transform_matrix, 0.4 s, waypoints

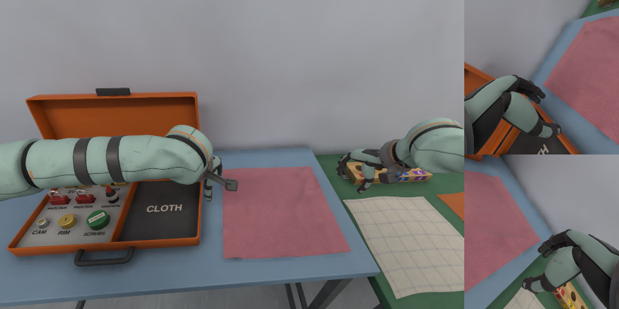R 516 -329 101, 0 0 -100, 96 27 0, 50, tips 13 8 104, 18 71 105, 4 71 105. L 515 12 102, 0 0 -100, -97 26 0, 50, tips 12 -8 104, 18 -71 105, 3 -70 105. Base. Camera 165 -7 492, 76 -6 -64, -6 -100 1
right matrix: -0.266 0.964 0.002 0.516 0.964 0.266 0.001 -0.329 0.000 0.002 -1.000 0.101; gripper: 0.050; thumb: 0.013 0.008 0.104; index: 0.018 0.071 0.105; middle: 0.004 0.071 0.105
left matrix: -0.255 -0.967 0.002 0.515 -0.967 0.255 -0.001 0.012 0.000 -0.002 -1.000 0.102; gripper: 0.050; thumb: 0.012 -0.008 0.104; index: 0.018 -0.071 0.105; middle: 0.003 -0.070 0.105
base: 0.000 0.000 0.000

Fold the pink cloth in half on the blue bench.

right matrix: -0.093 0.996 0.000 0.526 0.996 0.093 0.002 -0.301 0.002 0.000 -1.000 0.063; gripper: 0.036; thumb: 0.013 0.013 0.104; index: 0.018 0.067 0.105; middle: 0.004 0.069 0.105
left matrix: -0.091 -0.996 -0.001 0.524 -0.996 0.091 0.001 -0.015 0.000 0.001 -1.000 0.065; gripper: 0.041; thumb: 0.013 -0.010 0.104; index: 0.018 -0.067 0.105; middle: 0.003 -0.068 0.105
